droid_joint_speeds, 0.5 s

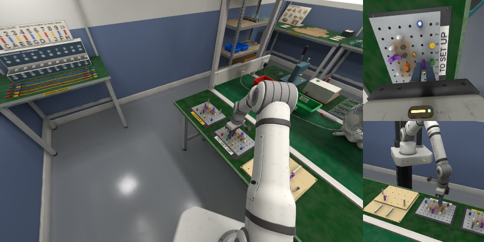R joints -5 55 85 0 40 136, 670 56 806, -1 0 -100, -76 65 0, 11. Torso joints 518. Base. Camera 0 175 1551, 66 22 -72, 31 -95 0

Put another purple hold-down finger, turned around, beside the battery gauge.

[0.00, 0.00, 0.00, 0.00, 0.00, 0.00, 0.76, 0.000, 0.000, 0.000, 0.000]
